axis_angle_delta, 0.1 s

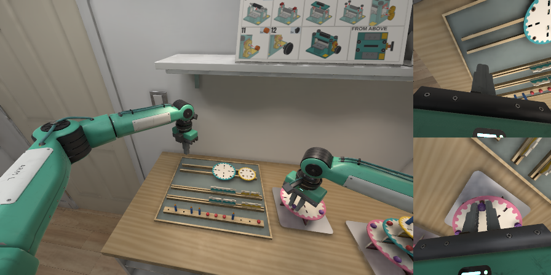R 532 -252 90, 0 -1 -100, 70 71 -1, 14. L 704 196 149, -1 -1 -100, -46 -89 1, 0. Base. Camera 144 13 613, 82 13 -55, 15 -99 0

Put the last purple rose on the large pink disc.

right position: 0.0 -0.1 -0.4; gripper: 0.9
left position: 0.0 0.0 0.0; gripper: 0.1
base: 0.0 0.0 0.0
